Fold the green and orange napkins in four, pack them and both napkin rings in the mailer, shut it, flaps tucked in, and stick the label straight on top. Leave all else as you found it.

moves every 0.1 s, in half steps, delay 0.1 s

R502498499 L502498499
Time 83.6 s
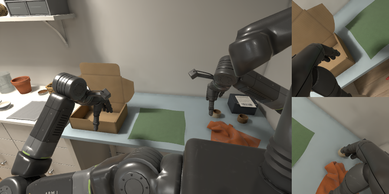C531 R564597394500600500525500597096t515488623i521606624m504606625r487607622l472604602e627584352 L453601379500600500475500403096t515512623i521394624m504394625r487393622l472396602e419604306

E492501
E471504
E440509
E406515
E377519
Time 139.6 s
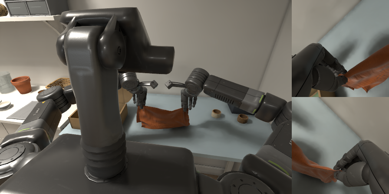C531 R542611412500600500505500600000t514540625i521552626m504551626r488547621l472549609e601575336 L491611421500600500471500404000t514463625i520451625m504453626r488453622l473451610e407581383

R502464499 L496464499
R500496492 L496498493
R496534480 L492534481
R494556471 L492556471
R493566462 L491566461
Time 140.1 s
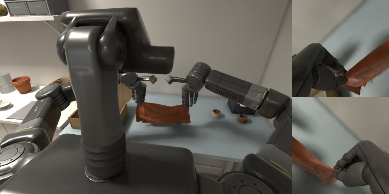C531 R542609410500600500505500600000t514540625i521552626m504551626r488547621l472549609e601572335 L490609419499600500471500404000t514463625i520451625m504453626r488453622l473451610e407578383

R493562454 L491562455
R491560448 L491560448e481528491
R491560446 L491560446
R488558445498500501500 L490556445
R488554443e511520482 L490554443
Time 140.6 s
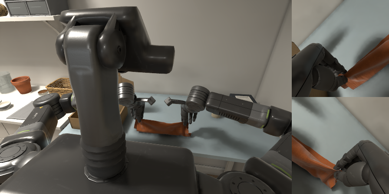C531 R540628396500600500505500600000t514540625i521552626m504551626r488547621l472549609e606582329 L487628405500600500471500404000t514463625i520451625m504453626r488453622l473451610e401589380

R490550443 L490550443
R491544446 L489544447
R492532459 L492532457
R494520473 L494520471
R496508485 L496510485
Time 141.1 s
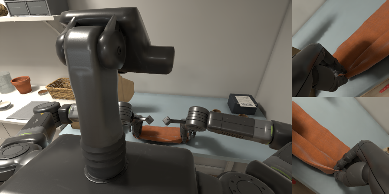C531 R538638385500600500505500600000t514540625i521552626m504551626r488547621l472549609e608586325 L485638394500600500471500404000t514463625i520451625m504453626r488453622l473451610e399595379

R498502494
hold
hold
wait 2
Rt502507497i500499499m500504500r499508501l498507502 Lt502492497i501501500m500496500r499492501l498494501
Rt501489500i501517502m500517501r499517502l497518502 Lt501508500i501484502m500484501r499483501l497479501
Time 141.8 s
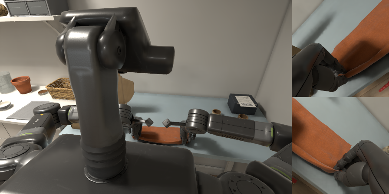C531 R538639384500600499505501600000t514540625i521552626m504551626r488547621l472549609e608587324 L485639393499600500471500404000t514463625i520451625m504453626r488453622l473451610e399596378

Rt501476500i500523500m500521500r499528502l500529500 Lt501520499i501472501m500474500r500474500l499475501
Rt501473500i500521499m500522499r500525499 Lt500523500i500472499r500480500l501477499
Rt500482500i500514498m500514499r501516498 Lt500516500i500483498m500485499r501490499l502487499
Rt500493500l501506499 Lm500491500r500492499l502492498
Ri500503500 Lm500495500l501496499
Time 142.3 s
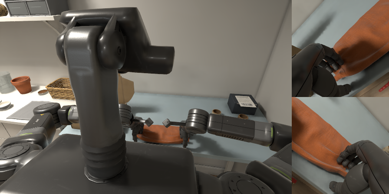C531 R538639384500600499505501600046t515516624i521577625m504577625r487578622l472579610e608587324 L485639393499600500471500404045t515484624i521422625m504426625r487427622l472422610e399596378

hold
hold
R499496498
L499496498
hold
hold
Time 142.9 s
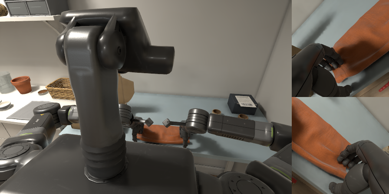C531 R538638384500600499505501600048t515515625i521578626m504578625r488579621l472581609e608586324 L485638393499600500471500404048t515485625i521422625m504422626r487421621l473419609e399596378

R498496499 L500496500
R498492499 L500490500
R499488498 L499480498
R499480498 L499464498e500476506
R499470498 L501454498500504500500e500468506
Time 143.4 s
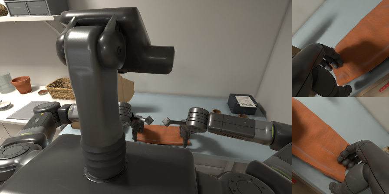C531 R538637384500600500505500600048t515515625i521578626m504578625r488579621l472581609e608586324 L485636393499600500471500404048t515485625i521422625m504422626r487421621l473419609e399595379

R499464498 L508454500500516500500
R500462500502500499500 L515462502500528500500
R504464505502498499500 L526476503499544498500
R512466513504496499500 L532486503499554498500
R524468526506496500500 L536494502500560500500
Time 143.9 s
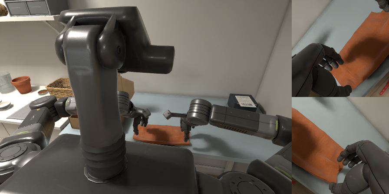C531 R539627385500600501504499600048t515515625i521578626m504578625r488579621l472581609e609582324 L491627394500600499444499417048t515485625i521422625m504422626r487421621l473419609e398589379

R533470536506496500500 L538494501502562499500
R537472541508494500500 L538494503501564498500
R537474541508492500500e513488480 L537494504499562498500
R538474543510492499500e510488483 L536494502499562498500e519494509
R539472543510494499500 L538492501500562500500
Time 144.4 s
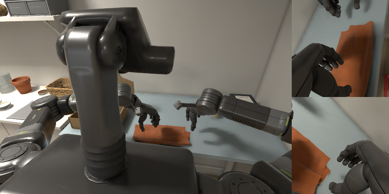C531 R549621397500600508498492600048t515515625i521578626m504578625r488579621l472581609e612579319 L501626395500600499408500461048t515485625i521422625m504422626r487421621l473419609e401589381

R537472541509494502500 L537492504502562499500
R537474541509494502500 L536494502501562498500
R537474541510494499500 L534494503499560498500
R533476536508494500500 L532494501500554500500
R525482528506496500500 L523494502502542499500
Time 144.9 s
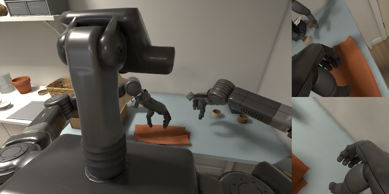C531 R558615407499599515493485599048t515515625i521578626m504578625r488579621l472581609e613578317 L510624396500600499401500510048t515485625i521422625m504422626r487421621l473419609e410589383

R515486516504498501500 L515496500502528499500
R504492507 L504496499502514499500
R499494502502500499500 L499498498
L498498499500500500500
hold
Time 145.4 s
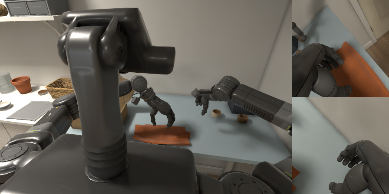C531 R561613411498598518491482598048t515515625i521578626m504578625r488579621l472581609e613578316 L513624396500600500404500528048t515485625i521422625m504422626r487421621l473419609e418590384

hold
hold
L496514499
L495530497500498500500
L495548497500496500500
L497556497500496500500e492526494
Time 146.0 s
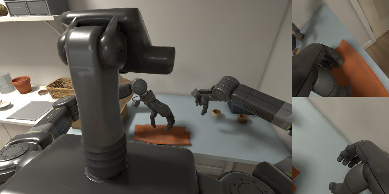C531 R561613411498598518491482598048t515515625i521578626m504578625r488579621l472581609e613578316 L513630396500600500403500526048t515485625i521422625m504422626r487421621l473419609e417593384

L499554496500496500500e494524493
L499542498e496520495
L498526499
L498516499
hold
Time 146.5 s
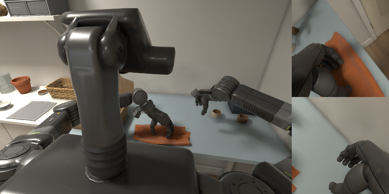C531 R561613411498598518491482598048t515515625i521578626m504578625r488579621l472581609e613578316 L513640396500600500403500524048t515485625i521422625m504422625r487421621l473419609e416597383

L498506499500500500500
Lm500499500
hold
Lt500495499i500502500m500502500r500503500l500503500
Lt500494500i500505501m500504501r500505500l500505500
L498506499501500502500t500495500m500504500l500505500
Lt500496500i500504500m500505500r500505500l500505500
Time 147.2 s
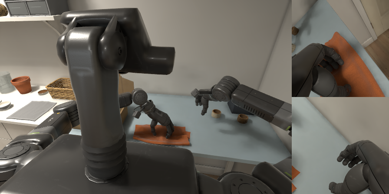C531 R561613411498598518491482598048t515515625i521578626m504578625r488579621l472581609e613578317 L513640396500600500403500524042t515481624i521424626m504425625r487425621l473423609e416598383

Lt500496500i500506500m500505500r500505500l500505500
Lt500496500i500506500m500505500r500505500l500505500
Lt500496500m500505500r500505500l500505500
Lt500496500i500506500m500505500r500505500l500505500
Lt500496500i500507500m500505500r500505500l500505500
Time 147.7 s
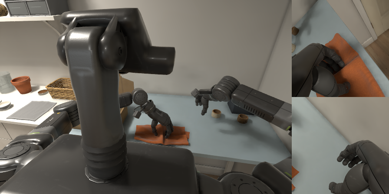C531 R561613411498598518491482598048t515515625i521578626m504578625r488579621l472581609e613578317 L513640396500600500403500524033t515478624i521428626m504431625r487432621l472430609e416598383

Lt500495500m500505500r500505500l500505500
Lt500495500i499507499m500505500r500505500l500505500
Lt500495500i499507499m500505500r500505500l500505500
Lt500495500i500506500m500505500r500505500l500505500
Lt500495500i500505500m500505500r500505500l500505500
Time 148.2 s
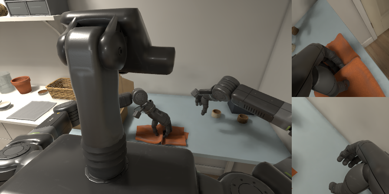C531 R561613411498598518491482598048t515515625i521578626m504578625r488579621l472581609e613578317 L513640396500600500403500524019t515472625i521437625m504439625r487440622l472438609e416598383

Lt500494500i500505500m500505500r500505500l500505500
L497508497t500494500i500506500m500505500r500505500l500505500
Lt500494500i500505500m500505500r500505500l500505500
Lt500493500i500505500m500505500r500505500l501505500
Lt500497499i500506500m500506500r500505500l501505500
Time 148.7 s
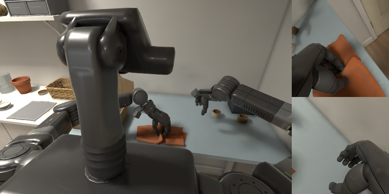C531 R561613411498598518491482598048t515515625i521578626m504578625r488579621l472581609e613578317 L513639396500600501403499524008t515468625i521444626m504445626r487447622l472446609e416597383

Li500506500m500506500r500505500l500505500
L496508499i500507498m500501499
L496500499t501489498i500503499m500502499l500502500
L494488500498500501500t501483496i499505498m500502498
L494460500t502479494i499507497m501505498
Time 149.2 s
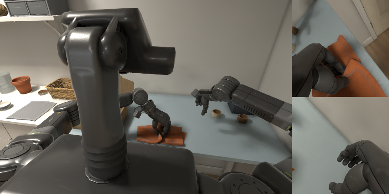C531 R561613411498598518491482598048t515515625i521578626m504578625r488579621l472581609e613578317 L513639396499600500403499524001t515465625i521450625m504448626r487453622l472451609e417597383

L494432502499500498500
R499496496 L493410504
L492400507e502448508
L488398510e502444508
L481402514502502499500e499448504
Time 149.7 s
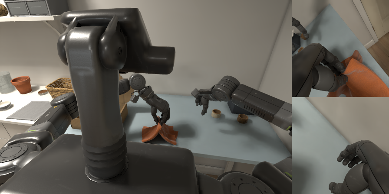C531 R561613411498598518491482598048t515515625i521578626m504578625r488579621l472581609e613578316 L511617398500600500403500524000t515462625i521448626m505448626r487453622l472451609e416586385

L462422521504504499500e485462500
L444442531506506498500
L425464543510510499500
L415476550512512499500
L412484548512512499500
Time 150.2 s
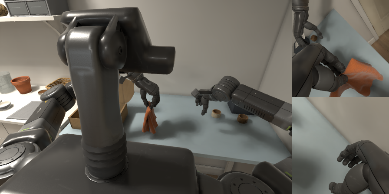C531 R561613411498598518491482598048t515515625i521578626m504578625r488579621l472581609e613578316 L499603406501600506405499530000t515462625i521448626m505448626r487453622l472451609e411580384

L417486545510510499500
L437490533508508500500e468492491
L458492521506506500500
L480494510
L492496502
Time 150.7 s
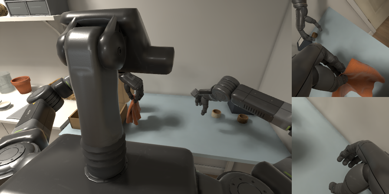C531 R561613411498598518491482598048t515515625i521578626m504578625r488579621l472581609e613578316 L482601416503599513407498537000t515462625i521448626m505448626r487453622l472451609e400579381

hold
hold
hold
hold
hold
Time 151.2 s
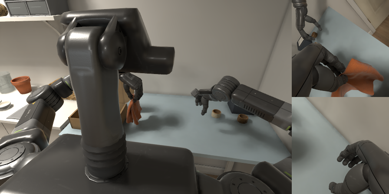C531 R561613411498598518491482598048t515515625i521578626m504578625r488579621l472581609e613578316 L482601416503599513407498537000t515462625i521448626m505448626r487453622l472451609e400579381

hold
hold
hold
hold
hold
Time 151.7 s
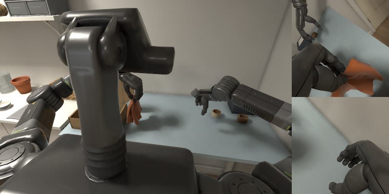C531 R561613411498598518491482598048t515515625i521578626m504578625r488579621l472581609e613578316 L482601416503599513407498537000t515462625i521448626m505448626r487453622l472451609e400579381

hold
L488502501
L472504504
L450508508
L434512511
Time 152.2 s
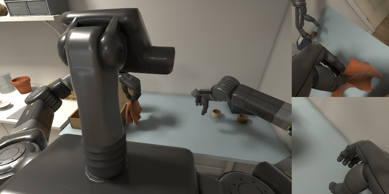C531 R561613411498598518491482598048t515515625i521578626m504578625r488579621l472581609e613578316 L477602417503599514407498537000t515462625i521448626m505448626r487453622l472451609e397580380

L425516514500498500500
L423518514
L427526513
L431536512e460512476
L438548508
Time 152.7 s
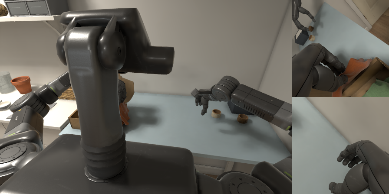C531 R561613411498598518491482598048t515515625i521578626m504578625r488579621l472581609e613578316 L459607420503599514407498536000t515462625i521448626m505448626r487453622l472451609e387584375

L442554509
L442556509
L440554509
L440552509
L438552510
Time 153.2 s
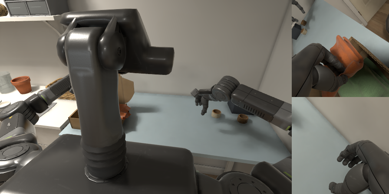C531 R561613411498598518491482598048t515515625i521578626m504578625r488579621l472581609e613578316 L442623423503599514407498536000t515462625i521448626m505448626r487453622l472451609e377590367

L440548509
L446544507
L458532506e488502489
L472522504
L485508500
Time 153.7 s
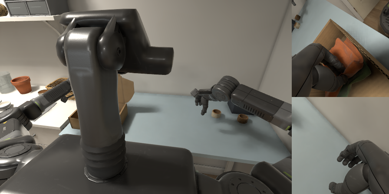C531 R561613411498598518491482598048t515515625i521578626m504578625r488579621l472581609e613578316 L429634426503599514407498536000t515462625i521448626m505448626r487453622l472451609e373592363

hold
hold
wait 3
L502496499
hold
L501498498
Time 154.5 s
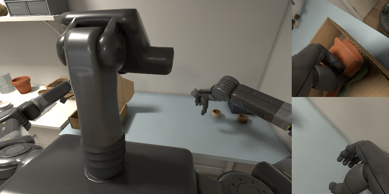C531 R561613411498598518491482598048t515515625i521578626m504578625r488579621l472581609e613578316 L429634426503599514407498536000t515462625i521448626m505448626r487453622l472451609e373592363

hold
hold
R507500504500502500500t500498500i500502500m500502500r500502500l501502500 Lt501485495l500499500
R516502512498504501500t500493500i500508500m500508500r500508500l501508500 L499496498t500495498i500499500m499496500r499491502l497492502
R529504523496506499500t500489500i500512500m500512500r500512500l500511499 Lt500514500i500482501m499483500r498479502l497479503
R540506530496510499500e494494514 Lt500527500i500473500m500471500r499466500l500467500
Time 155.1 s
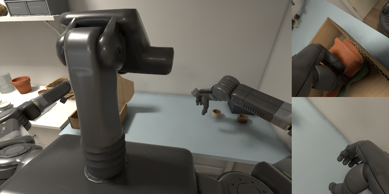C531 R563613412498599517493483598052t515513625i521581626m503581625r488581621l473584610e613579317 L429634426503599513407498536000t515462624i521448626m504447626r487452622l472449610e373592363

R548508536496512499500r500505500 L502496499t500529500i500472499m500477499r500471499l502472498
R551506539496514499500 L501494498m500483499r502483498
R553508539496514499500 L499486498i500492499r502493499l502492498
R552508537496514501500 L499478498t500502500
R550508537496512501500 L499456496
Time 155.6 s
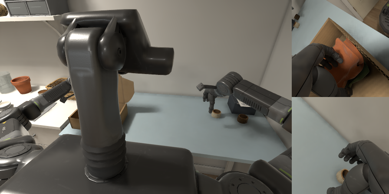C531 R575616422501599512503488599071t515504625i521590626m503590625r487591622l472592608e611578322 L429633426503599514407498536058t515490624i521417625m504417625r487417622l472415609e373592363

R551508539496514499500 L500436494500498500500
R549508538496514499500 L499420490
R545506535496512499500 L498414486
R534504525498508499500 L498428486
R521502515499506498500 L499450488
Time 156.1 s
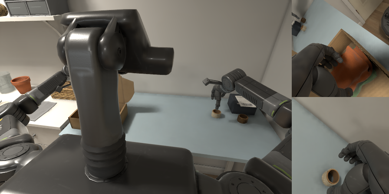C531 R589618433501600507516493599071t515504625i521590626m503590625r487591622l472592608e606579330 L429615424503599514406497535060t515491624i521416625m504416625r488416622l473413609e372586364

R510500507500504500500 L498476492
R502498501 L499490496e500490500
hold
hold
hold
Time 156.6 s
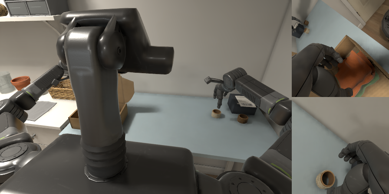C531 R591619435501600507518493598071t515504625i521590626m503590625r487591622l472592608e605579331 L428610423503599513406498535060t515491624i521416625m504416625r488416622l473413609e372584364

hold
R501498498
hold
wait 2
R503512495
R507530494
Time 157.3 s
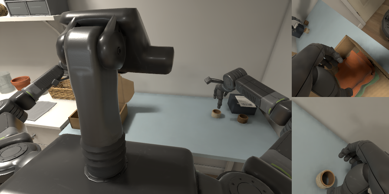C531 R591620434502600507518493598071t515504625i521590626m503590625r487591622l472592608e605579330 L428611423503599513406498535060t515491624i521416625m504416625r488416622l473413609e372584364

R508548493e503514495
R508556493
R507554494
R503546495
R501530498
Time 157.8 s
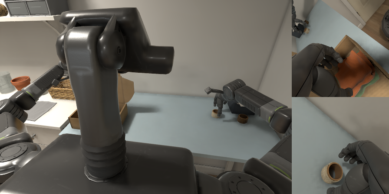C531 R593632433501600507518493598071t515504625i521590626m503590625r487591622l472592608e606583329 L429611423502599513406498535060t515491624i521416625m504416625r488416622l473413609e372584364

R499518498
hold
R499500498
hold
R499498498
Rt500501500i500498500m501497500r500497500l500497501
Rt500507500i500492500m501492500r500492500l500492501
Rt500510500i500489500m500488500r500488500l500488501
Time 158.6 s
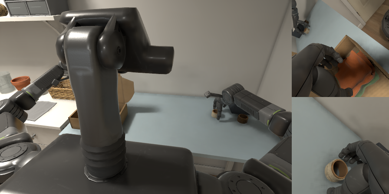C531 R593636433502600507518493598071t515504625i521590626m504590625r487590622l472592608e606585329 L428611423503599513406498535060t515491624i521416625m504416625r488416622l473413609e372584364

Rt500510500i500489500m500488500r500488500l500488500
Rt500509500i500488500m500488500r500488500l500490500
Rt500509500i500488500m500488500r500488500l500489500
Rt500510500i500487500m500488500r500488500l500489500
Rt500502499i500499499m500501499r500497500l500498500
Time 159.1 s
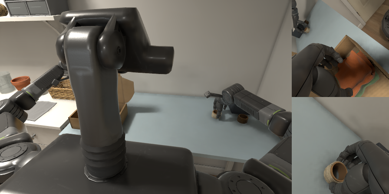C531 R593636433502600507518493598043t515515625i521574626m504573625r487572622l472574610e606585329 L428611423503599513406498535060t515491624i521416625m504416625r488416622l473413609e372584364

Rt501509498i500499499m500502499
Rt501515497i499497498m500502499
R499496498i499494499m500498500
R499488498t501513498i499489498m500493499r500498500l500498500
R498478499i500488498r500496500l500496500
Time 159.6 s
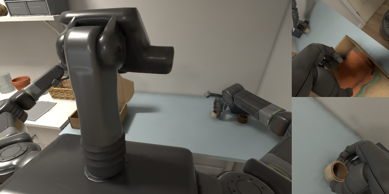C531 R593636433502600507518493598040t515519624i521574625m504574625r487569622l472572610e606585329 L428611423502599513406498535060t515491624i521416625m504416625r488416622l473413609e372584364

R497458497501498502500t501513498m500493498
R491440496m500495499
R473434493500492500500
R447440490500484500500e499474502
R421460486500476500500e497482505
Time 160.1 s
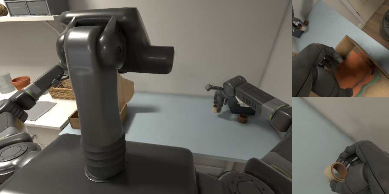C531 R589624433501600507513493599035t515520624i521571625m504570625r487565622l472568610e606580329 L429610423502599513406498535060t515491624i521416625m504416625r488416622l473413609e372584364

R403478482500472500500t501514498i500491499m500495499r500499500l501498500e494492508
R392488481500470500500e490498515
R391488482500468500500e487498518
R388492480500466500500e484500523
R388488480501466502500e481498526
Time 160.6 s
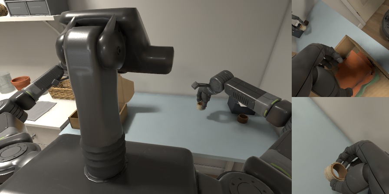C531 R566619429499600507490493599033t515521624i521570626m504569625r487564622l473566610e605579331 L428611423502599513406498535060t515491624i521416625m504416625r488416622l473413609e372584364

R389490478500468500500
R392486479500470500500
R390488480500468500500
R391490482501468502500
R390490480501468502500e458496541
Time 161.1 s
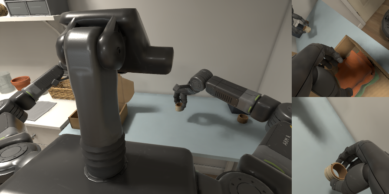C531 R536617424498600507462493592032t515522624i521569626m504569625r487564622l473566610e598578339 L428611423503599513406498535060t515491624i521416625m504416625r488416622l473413609e372584364

R390490480500468500500e455492540
R390488480500468500500e450494542
R394490481500468500500e446498543
R397490482501468502500e447500538
R406490484501472502500
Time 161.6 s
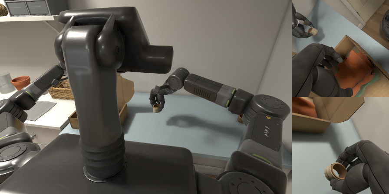C531 R506615419496600505436493577032t515522624i521569626m504568625r487564622l473566610e586577350 L428611423503599513406498535060t515491624i521416625m504416625r488416622l473413609e372584364

R429490485501480502500
R455494488500486500500t500512498i499491498m501495499r500499500
R479496494
hold
hold
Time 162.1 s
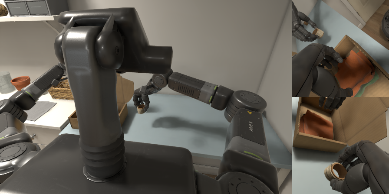C531 R489613416495600505424493564031t515522624i521569626m504568625r488564622l473566610e576577356 L428611423503599513406498535060t515491624i521416625m504416625r488416622l473413609e372584364

hold
R501498498
hold
B499505500
B498514500
B497525500
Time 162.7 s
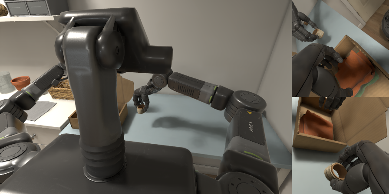C531 R489613417494600505424493565031t515522624i521568626m504568625r488563622l473566610e573577356 L428610423502599513406497535060t515491624i521416625m504416625r488416622l473413609e370584364

B496535501
B494544501
B493549501
B493555501
B493558502
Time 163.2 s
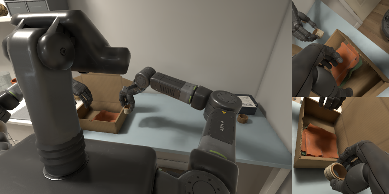C531 R466613418495600505424493564031t515522624i521568626m504568625r488563622l473566610e550577358 L405611424503599513406498535060t515491624i521416625m504416625r488416622l473413609e346584364

B492562501
B492562501
B492560501
B493557502
B493551501
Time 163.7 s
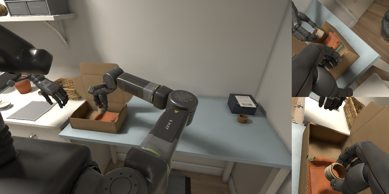C531 R433613420495600505424493564031t515522624i521568626m504568625r488563622l473566610e517577360 L372611425503599513406498535060t515491624i521416625m504416625r488416622l473413609e313584366

B494545501
B495537501
B497528501
L504498499501500502500 B498518500
B499508500
